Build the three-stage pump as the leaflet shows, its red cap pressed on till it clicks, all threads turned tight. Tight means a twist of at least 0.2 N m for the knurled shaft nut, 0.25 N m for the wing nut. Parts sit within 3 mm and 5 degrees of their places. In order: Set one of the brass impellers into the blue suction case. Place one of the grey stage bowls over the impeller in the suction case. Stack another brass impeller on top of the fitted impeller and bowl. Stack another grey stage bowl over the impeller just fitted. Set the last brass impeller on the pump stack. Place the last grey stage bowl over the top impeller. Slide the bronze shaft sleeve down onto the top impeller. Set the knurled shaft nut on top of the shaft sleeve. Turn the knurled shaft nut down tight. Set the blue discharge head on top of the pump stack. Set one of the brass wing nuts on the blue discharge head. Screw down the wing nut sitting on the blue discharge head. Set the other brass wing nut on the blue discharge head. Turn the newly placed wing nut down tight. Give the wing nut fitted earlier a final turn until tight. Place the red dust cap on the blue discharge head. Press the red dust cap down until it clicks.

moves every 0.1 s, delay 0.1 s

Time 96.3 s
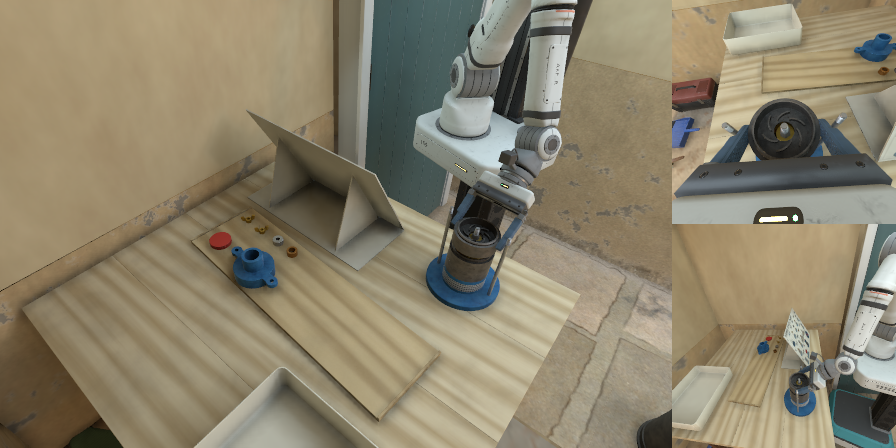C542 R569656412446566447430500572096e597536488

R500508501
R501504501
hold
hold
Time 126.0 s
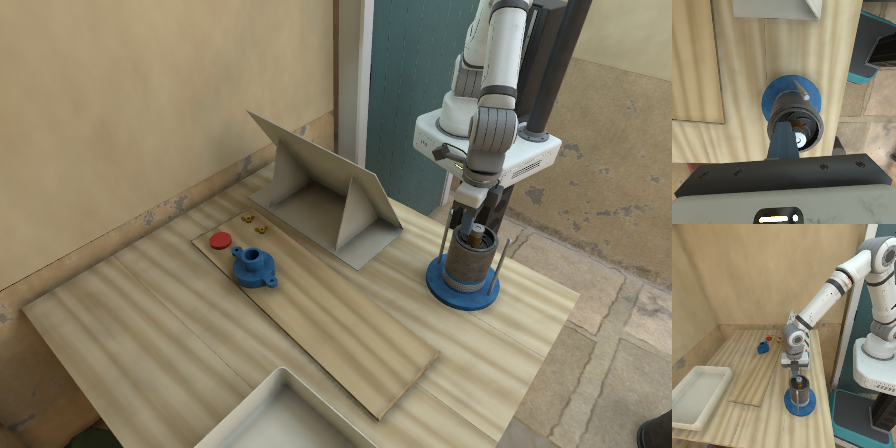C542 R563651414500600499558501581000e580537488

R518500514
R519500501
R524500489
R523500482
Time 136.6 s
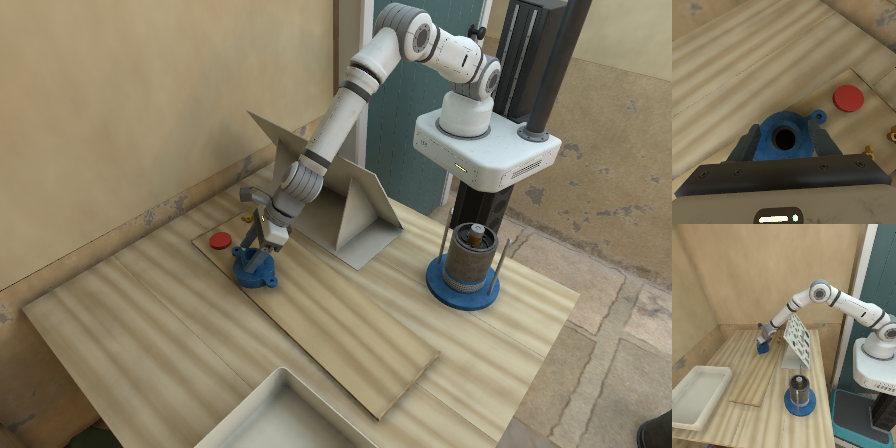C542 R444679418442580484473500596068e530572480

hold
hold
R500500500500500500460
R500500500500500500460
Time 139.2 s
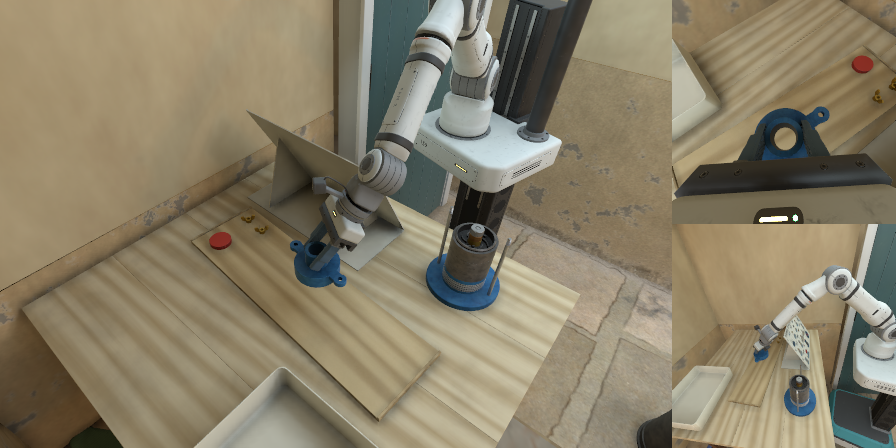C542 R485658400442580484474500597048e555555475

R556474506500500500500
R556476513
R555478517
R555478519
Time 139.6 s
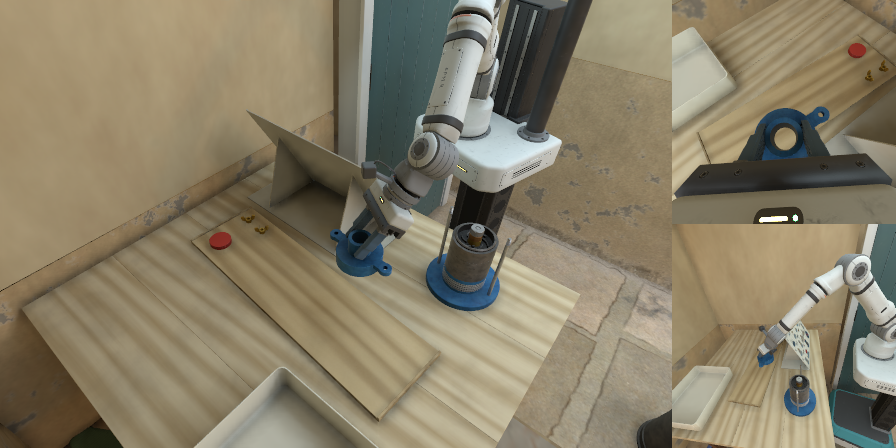C542 R506649400442580484474500596048e568546480

R555477520
R554476520
R553476521
R553476521
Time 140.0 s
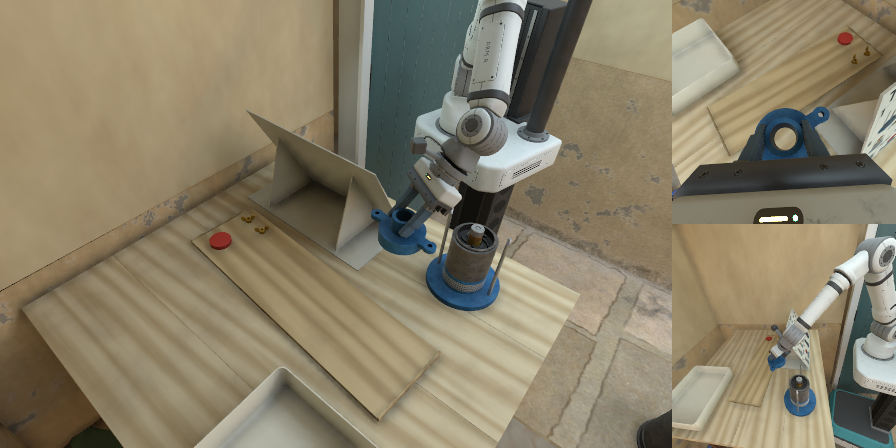C542 R528641408442580484474500596048e579536489

R555479521
R556483521
R557489521
R557493520
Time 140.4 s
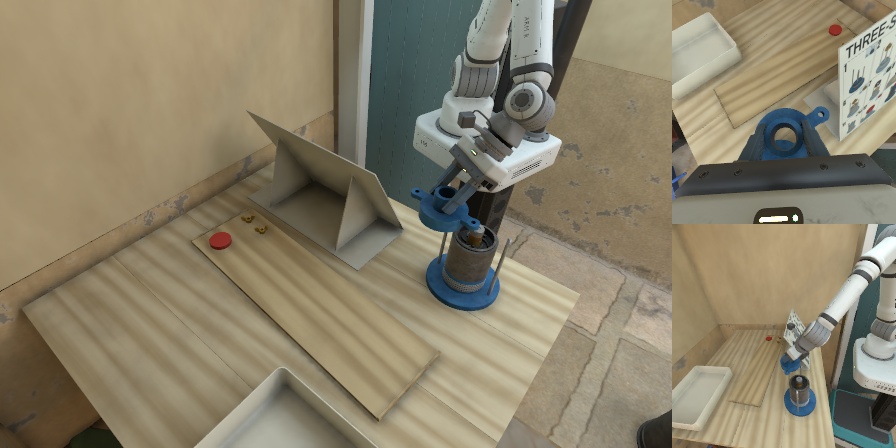C542 R549634416442580484474500596048e589530500

R557497519
R555499519
R545500516
R533500511
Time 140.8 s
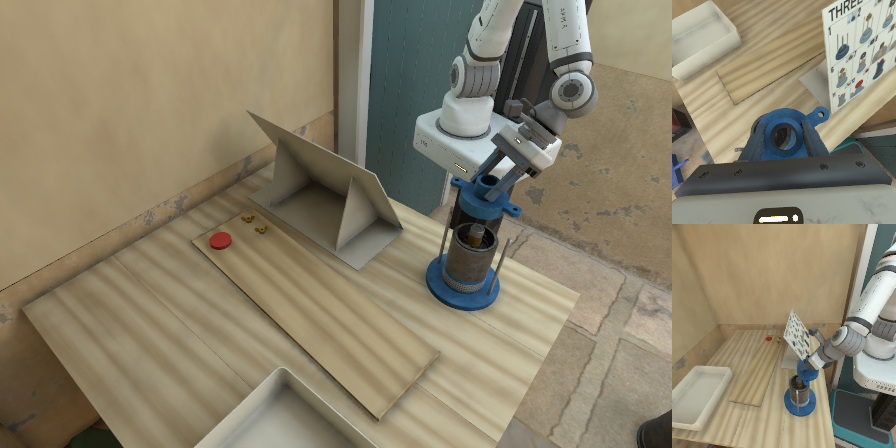C542 R571633423442580484474500596048e597527506

R517500506
R507499503
hold
hold
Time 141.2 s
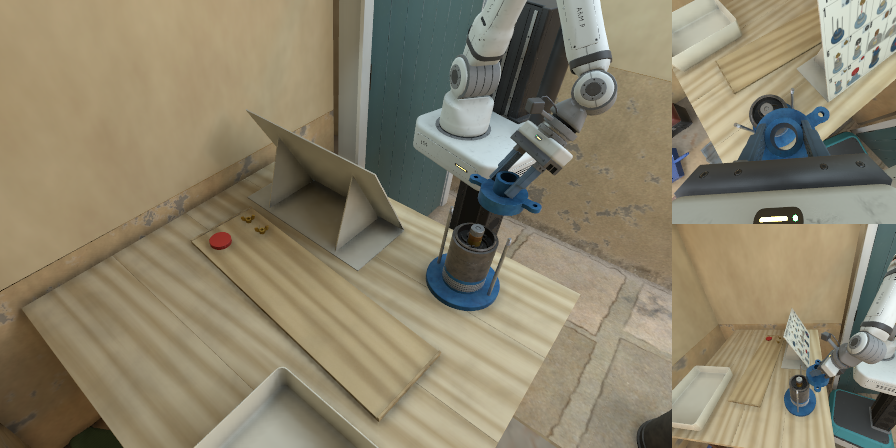C542 R580633426442580484474500597048e599527507

hold
R492498492
R482498483
R474498474
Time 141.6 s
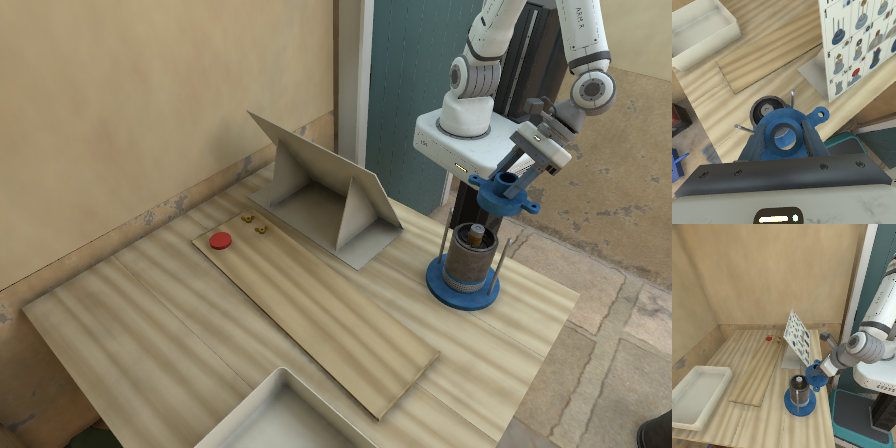C542 R578633425442580484474500596048e599527506

R472499472500499500500
R475505475
R480511481
R489515489
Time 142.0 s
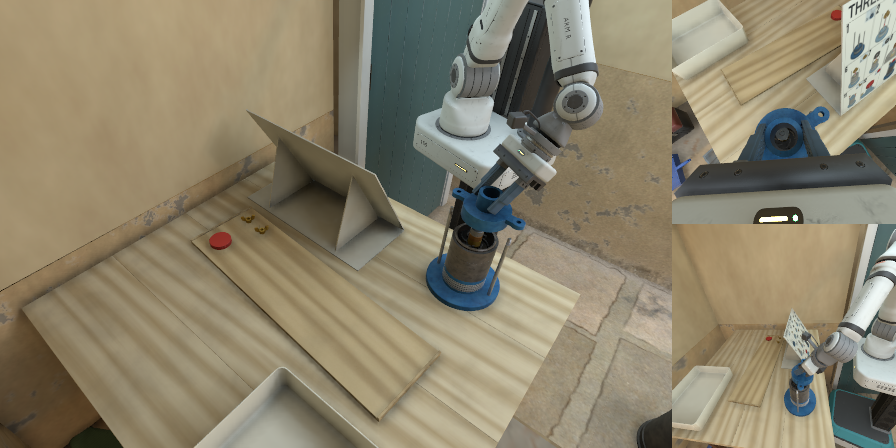C542 R567635414442580484473500596048e596530499

R497513496
R501511501
R502510502
R501511501
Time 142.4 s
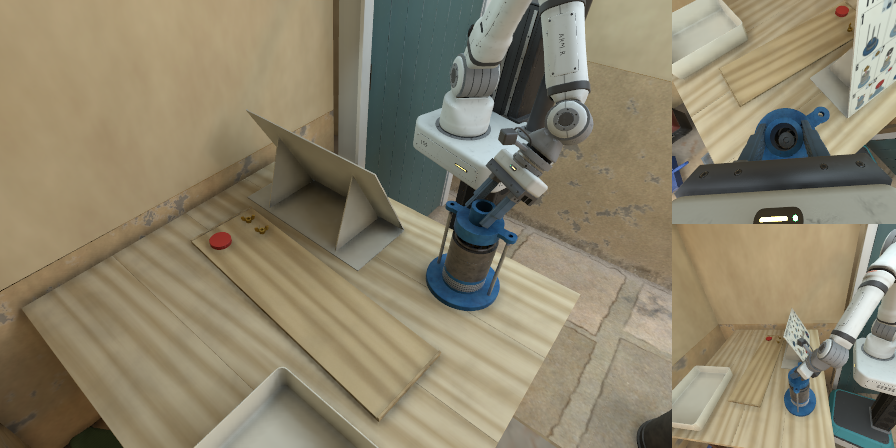C542 R566641412442580484473500596048e595533493

R500512500
R501510501
R501507500
R501503500
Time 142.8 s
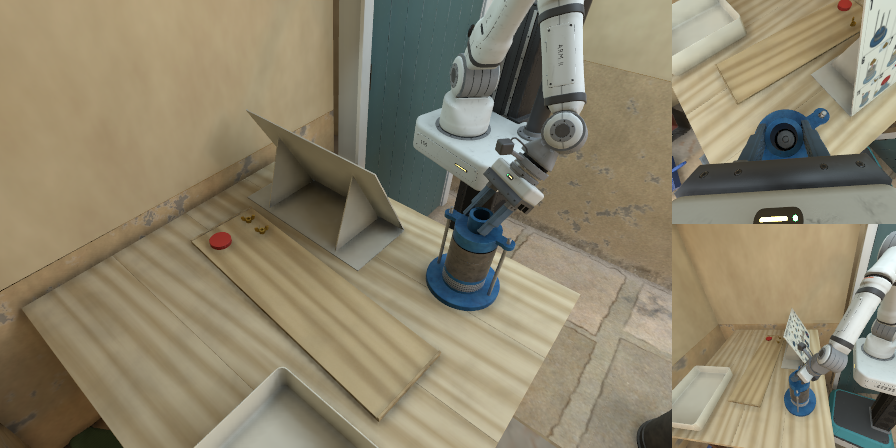C542 R565647412442580484473500596048e595535490

hold
R500500500
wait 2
R499502500499500499514
hold
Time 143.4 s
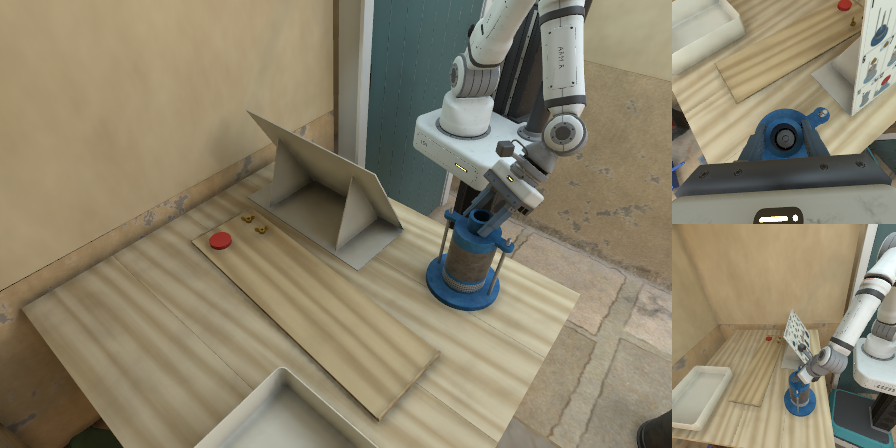C542 R566647412442580484473500596048e595535489

hold
hold
R500500501500500500500
hold
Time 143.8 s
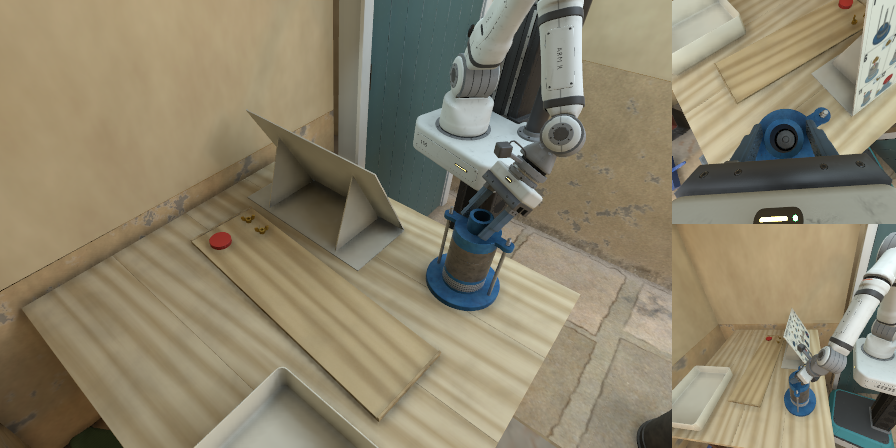C542 R565648412442580483473500596062e595535489

R494498498
R482496495
R468494491
R455493488500500499500
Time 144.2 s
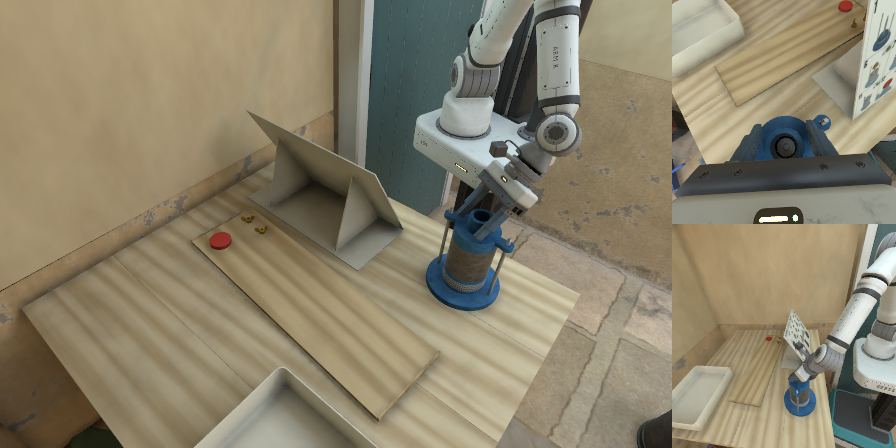C542 R561647411442580484473500596062e594535489

R448494486501500497472
R445496486501500495500
R445501486502500493500
R446505487502499491500
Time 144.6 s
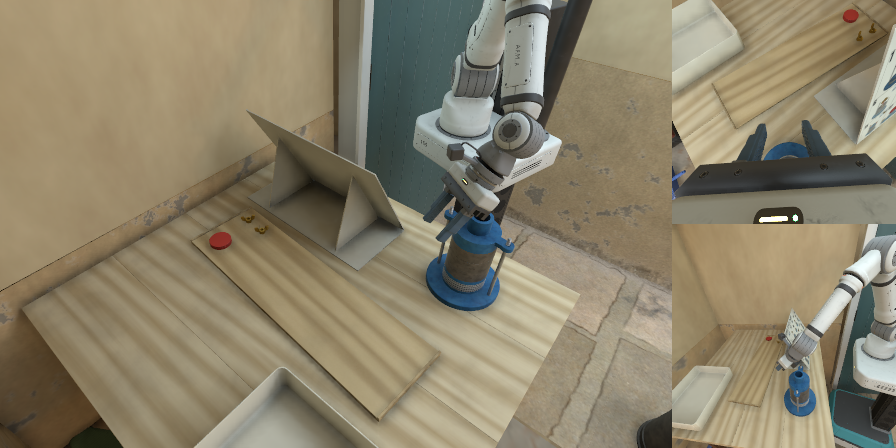C542 R541645406446583485473500596045e585537487

R447512489503499488500
R448516491504499486500
R449518493505499484500
R449517496505498483500
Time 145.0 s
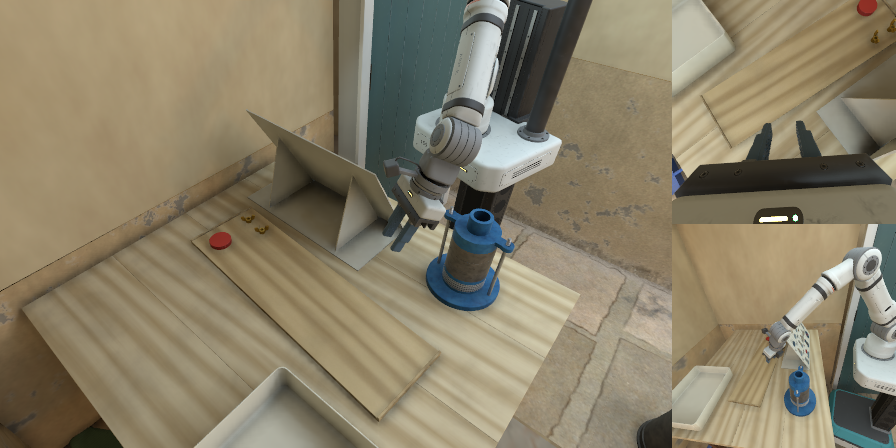C542 R520650402462592489472500596034e571543482

R449514503504498484500
R450513513504498486500
R453514523503499489500
R457517531503499491500
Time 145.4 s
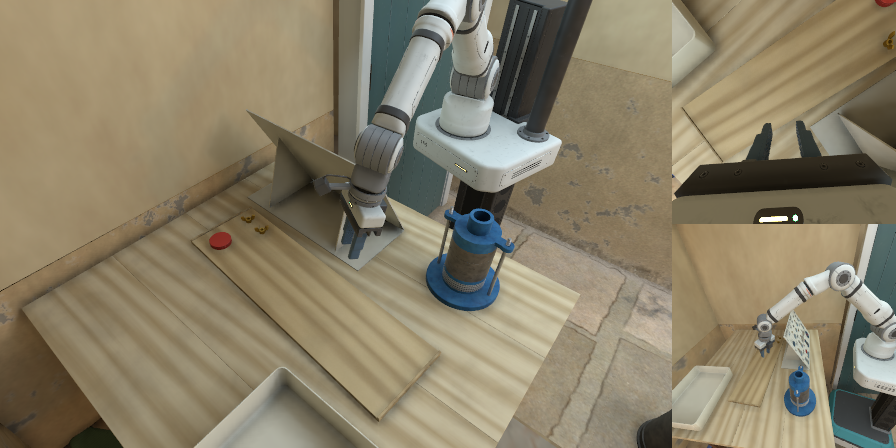C542 R499656404483598495470500596034e555553478

R461520536502499493500
R463522539502500494500
R464522539502500495500
R463521538502500495500
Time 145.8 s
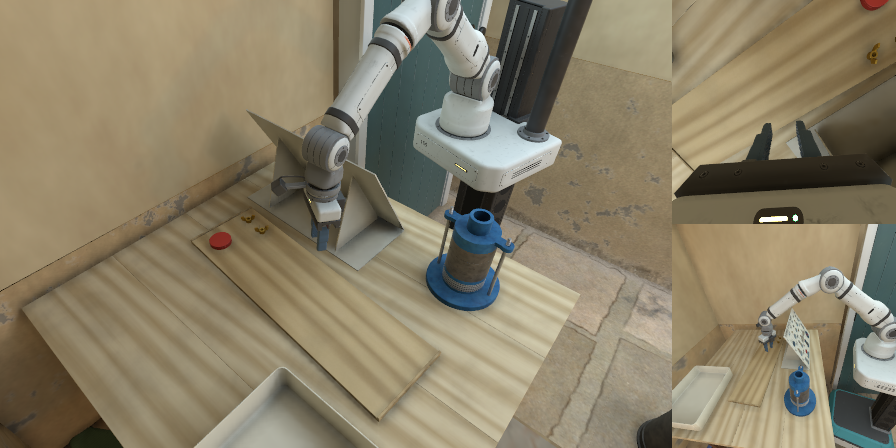C542 R484664418493600498470500595034e542558481

R461520537501499496500
R459519536501500497500
R459519536501500498500
R460519536501500498500
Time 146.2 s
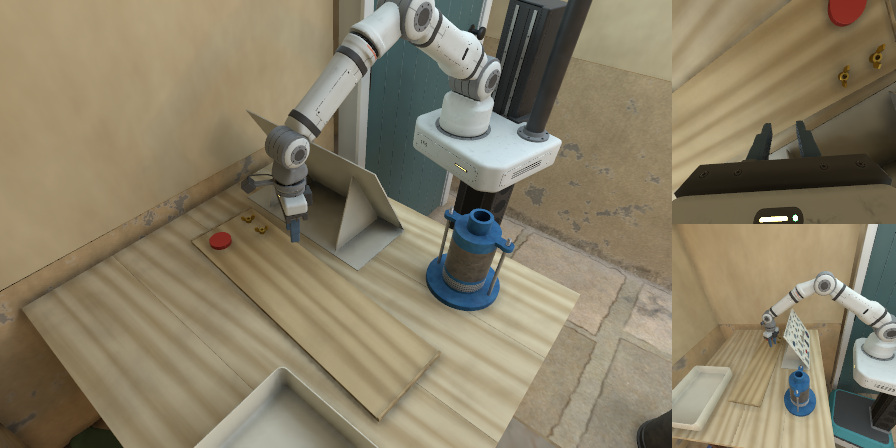C542 R468672433499600499470500595034e531564486

R461519538
R462518539
R467516536
R475513528
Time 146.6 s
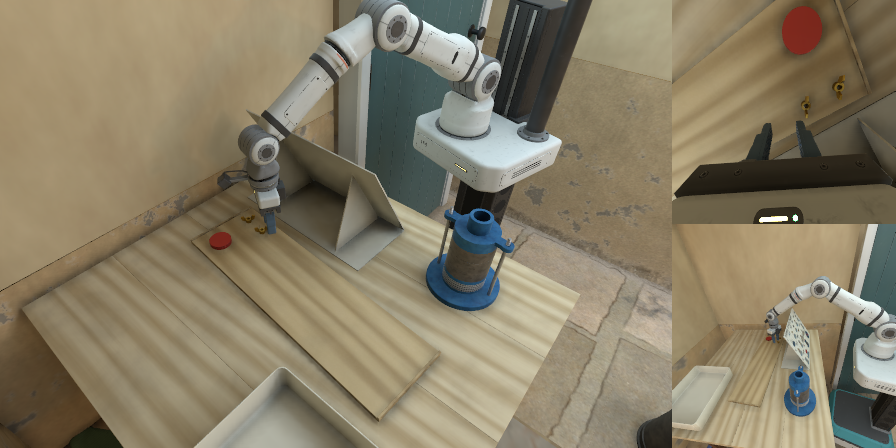C542 R453680448500600500469500595034e520572492

R485508517
R493503508
hold
hold
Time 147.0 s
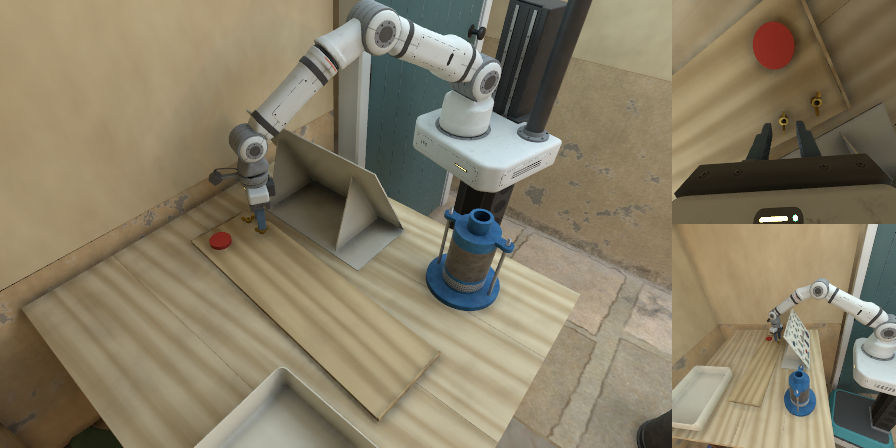C542 R447683455500600500469500595034e516575496

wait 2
R501507499
R501515499
R500520500
R500517500
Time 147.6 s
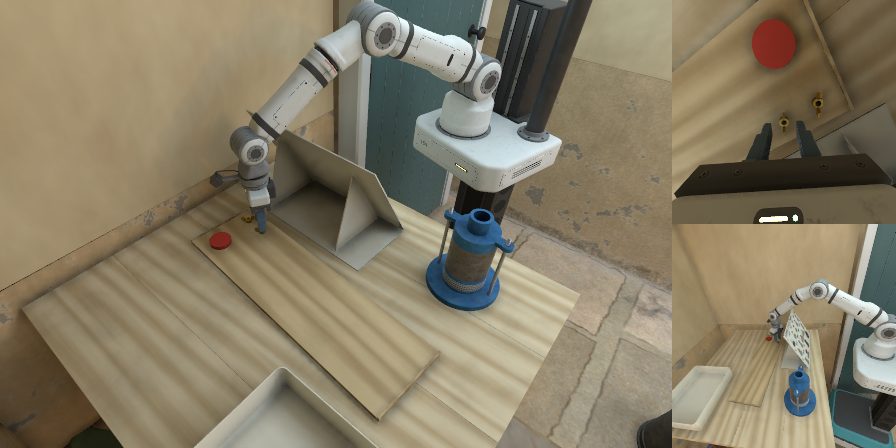C542 R447686454500600500469500595034e515577495

R500511500
hold
hold
R501499501500500500466
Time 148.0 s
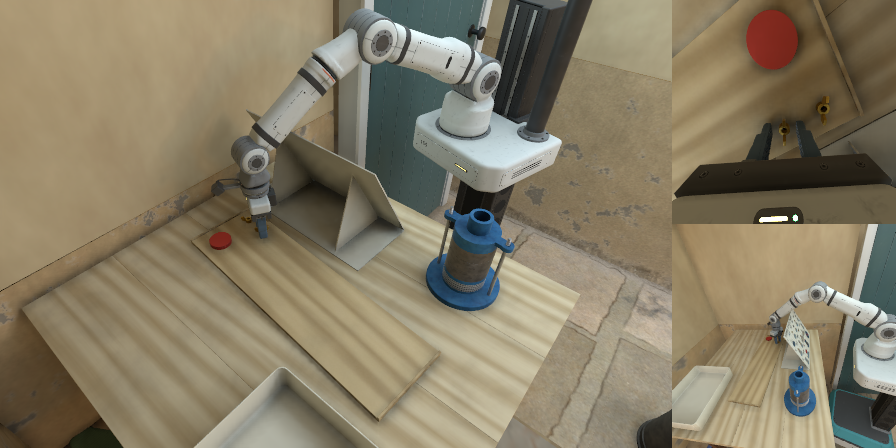C542 R447691454500600500469500595034e514580494

hold
R500500500
hold
R500500500
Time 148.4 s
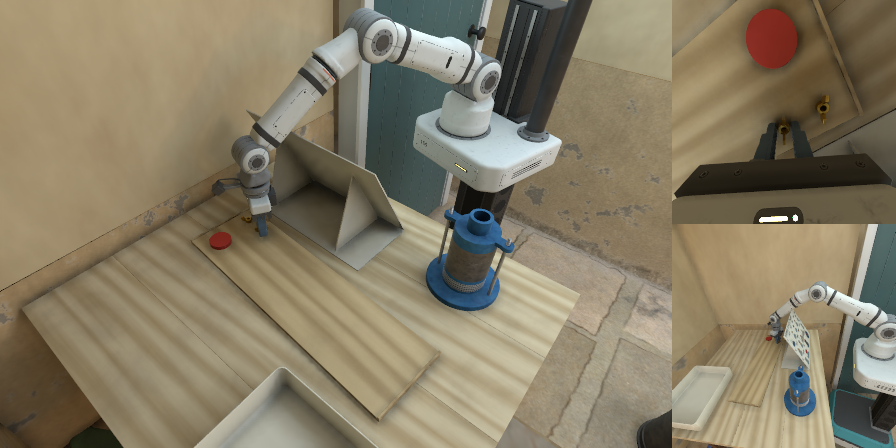C542 R447690454500600500469500595016e514579495

hold
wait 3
R506491494
R514481486500499500500
R523469477500498500500
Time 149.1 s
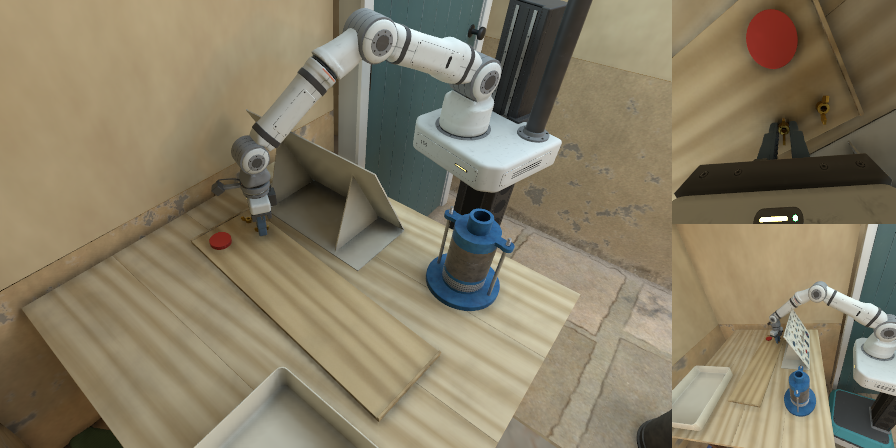C542 R448690454500600500470500595015e514579494

R530465474500496500500
R534463472500495500500
R537464472500494500500
R538465471500493499500
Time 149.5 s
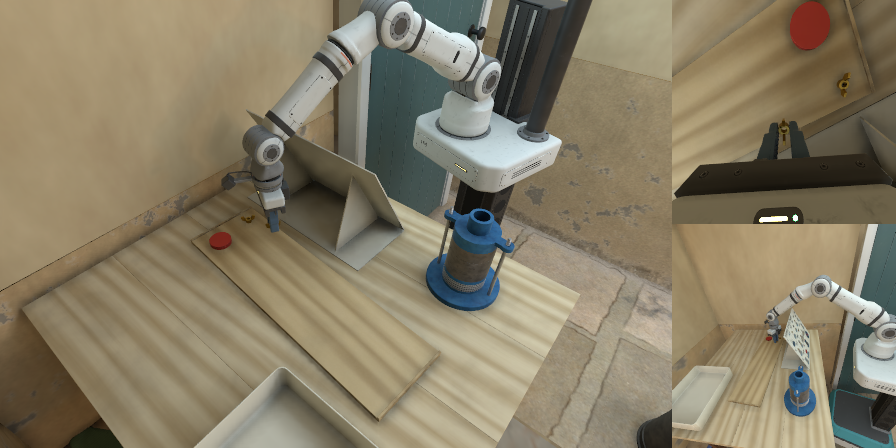C542 R458677444500600500465500594015e523569491

R539466472500493499500
R539467473500492499500
R539466473500492500500
R540466474500491500500
